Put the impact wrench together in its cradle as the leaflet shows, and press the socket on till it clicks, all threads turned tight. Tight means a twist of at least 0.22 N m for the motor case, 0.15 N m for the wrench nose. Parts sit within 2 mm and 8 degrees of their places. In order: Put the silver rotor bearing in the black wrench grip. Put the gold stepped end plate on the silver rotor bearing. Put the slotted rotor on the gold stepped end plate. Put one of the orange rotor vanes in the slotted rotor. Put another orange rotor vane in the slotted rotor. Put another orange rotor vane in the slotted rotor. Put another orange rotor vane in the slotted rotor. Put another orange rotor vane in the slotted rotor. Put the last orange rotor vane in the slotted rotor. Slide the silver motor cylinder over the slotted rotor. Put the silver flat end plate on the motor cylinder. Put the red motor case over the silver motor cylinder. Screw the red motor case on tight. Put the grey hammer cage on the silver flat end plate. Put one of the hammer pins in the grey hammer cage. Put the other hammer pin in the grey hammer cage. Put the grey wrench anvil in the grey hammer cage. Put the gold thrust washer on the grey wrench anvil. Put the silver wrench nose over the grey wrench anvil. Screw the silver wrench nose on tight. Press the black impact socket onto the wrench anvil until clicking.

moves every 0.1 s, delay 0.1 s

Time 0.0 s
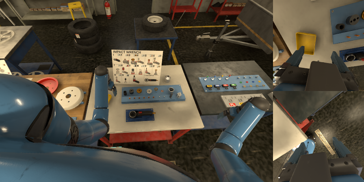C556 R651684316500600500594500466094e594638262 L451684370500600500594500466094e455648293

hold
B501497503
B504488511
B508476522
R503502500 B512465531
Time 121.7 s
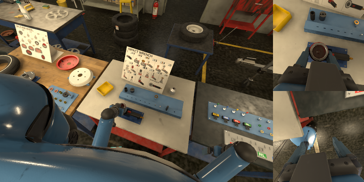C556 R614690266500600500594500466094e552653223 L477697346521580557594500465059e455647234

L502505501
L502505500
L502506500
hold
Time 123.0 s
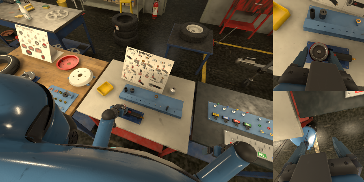C556 R614690266500600500594500466094e552653223 L477700346521579557594500465070e455648234

L502501500495479501500
L502501500492472501500
L502500501491466500500
L502500502490461499500
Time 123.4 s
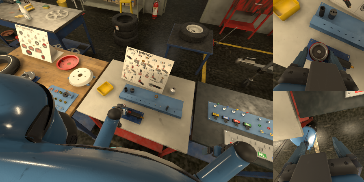C556 R614690266500600500594500466094e552653223 L477700346503584554600500494070e450649240

L502501501489457497500
L502501501489453495500
L502501500489451493500
L501501500490451490500
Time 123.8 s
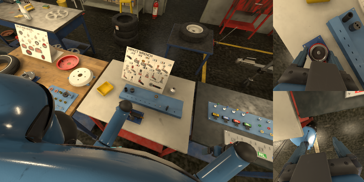C556 R614690266500600500594500466094e552653223 L477700346478592534583499556070e455653256

L501501500492451489500
L501500500495451488500
L501500500498452487500
L501501500500452487500
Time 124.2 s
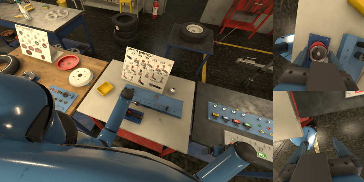C556 R614690266500600500594500466094e552653223 L477700346480598505522499598070e461653269

L502501501502451488500
L502500501503451490500
L502500501503454494500
L502501501502460498500
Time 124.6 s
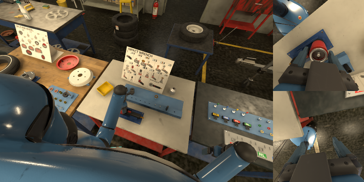C556 R614690266500600500594500466094e552653223 L477700346499600499442500581070e461653270

L501501500501468500500
L501501500500477500500
L501501501500486500460
L501501501500495500460
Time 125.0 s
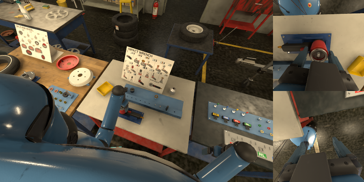C556 R614690266500600500594500466094e552653223 L477700346500600500414500551070e460653269

L501501501500499500460
hold
L502501500
L502501500500501500460
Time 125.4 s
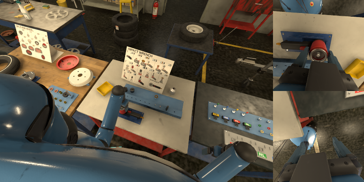C556 R614690266500600500594500466094e552653223 L477700346500600500411500547060e461653269

L502501500500500500490
L502501500500500500490
L502501500500500500490
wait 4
L502501500500523501500
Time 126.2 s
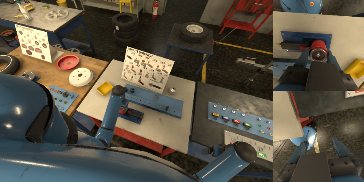C556 R614690266500600500594500466094e552653223 L477700346500600500412500547059e461653269

L502501500500547501500
L502501500500554501500
L502501500500554501500
L502501500500555501500
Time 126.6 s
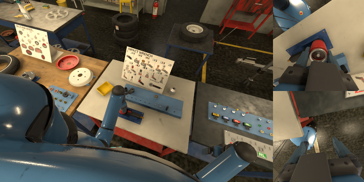C556 R614690266500600500594500466094e553653223 L478700346500600500458500591059e461653269

L502501500500555500500
L502501500500555500500
L502501500500555500500
L502501501500554500500
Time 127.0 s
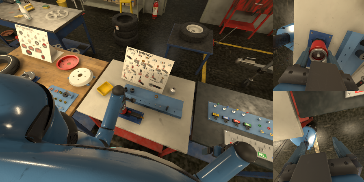C556 R614690266500600500594500466094e552653223 L477700346500600500540500592059e461653269

L502501501500554500500
L502501501500554500500
L502501501500554500500
L502501501500554500500
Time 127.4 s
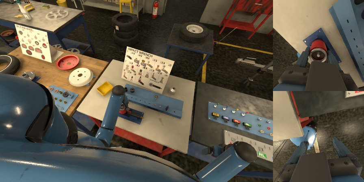C556 R614690266500600500594500466094e552653223 L477700346500600500595500532059e461653270

L502501501500554500500
L502501501500555500500
L502501501500555500500
L502501501500554500500
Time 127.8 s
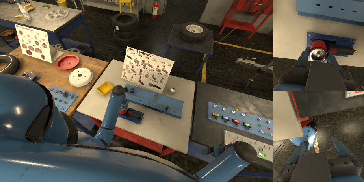C556 R614690266500600500594500466094e553653223 L477700346500600500587500451059e461653269

L502501501500554500500
L502501501500554500500
L502501501500554500500
L502501501500554500500
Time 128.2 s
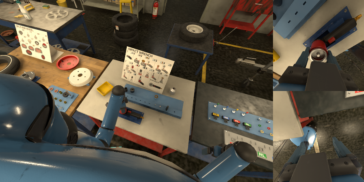C556 R614690266500600500594500466094e553653223 L477700346500600500523500403059e461653269

L503501500500555500500
L503501500500555500500
L502501500500554500500
L502501500500554500500
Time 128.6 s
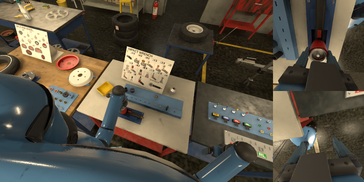C556 R614690266500600500594500466094e553653223 L478700346500600500443500418059e461653269

L502501500500554500500
L502500500500554500500
L502500500500551500510
L502500500500532500506
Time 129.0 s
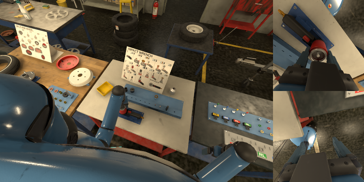C556 R614690266500600500594500466094e552653223 L477700346500600500400500495059e461653269

hold
hold
hold
hold
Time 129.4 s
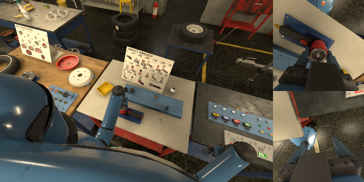C556 R614690266500600500594500466094e552653223 L477700346500600500400500504060e461653269

hold
L501501501
hold
hold
hold
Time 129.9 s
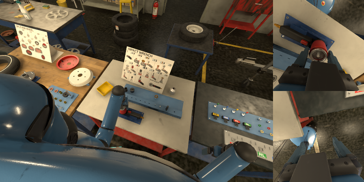C556 R614690266500600500594500466094e552653223 L477700346500600500400500504065e461653269

hold
L502501500500477500500
L502501500500454500500
L501501501500446500500
L501501501500446500500
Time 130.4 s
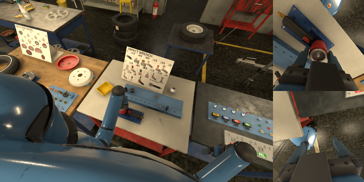C556 R614690266500600500594500466094e552653223 L478700346500600500405500470065e460653269

L501501501500445500500
L502501501500445500500
L502501500499445500500
L501501500499445500500
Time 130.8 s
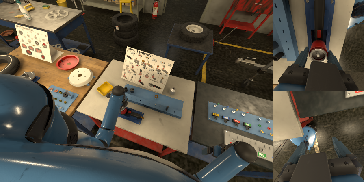C556 R614690266500600500594500466094e552653223 L478700346500600501459501409065e460653269

L501500501500446500500
L501500501500446500500
L501501500500445500500
L502501500500445500500
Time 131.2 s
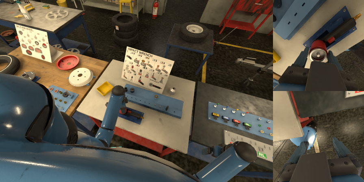C556 R614690266500600500594500466094e552653223 L477700346500600500540500408065e460653269

L502501501500446500500
L501501501499446500500
L501501501499445500500
L502501501500445500500
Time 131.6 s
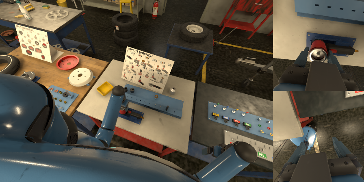C556 R614690266500600500594500466094e552653223 L477700346500600500595500469065e460653269

L502501500500446500500
L501501500500446500500
L501500501500445500500
L501500501500445500500
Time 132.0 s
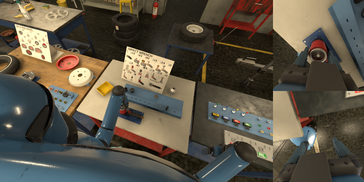C556 R614690266500600500594500466094e552653223 L477700346500600500587500550065e461653269

L501501501500446500500
L502501500500446500500
L502501500500445500500
L501501500500445500500
